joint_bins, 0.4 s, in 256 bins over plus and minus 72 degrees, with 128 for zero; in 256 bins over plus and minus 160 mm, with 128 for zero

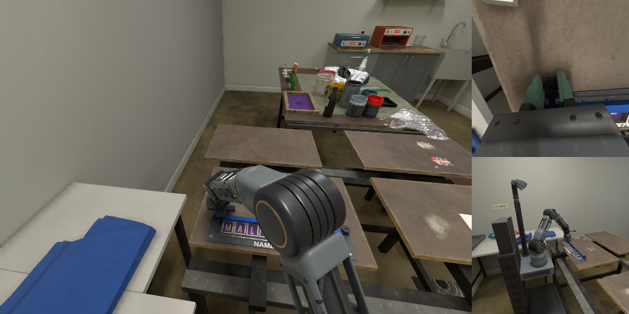R joints -38 32 99 -15 36 -135, 485 296 18, 28 2 -96, 8 -100 0, 25. Torso joints 386. Base. Head 9 37. Camera 26 180 628, 78 12 -61, 15 -99 0

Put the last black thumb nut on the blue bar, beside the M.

128 126 127 129 131 127 56 128 128 128 128 128 128
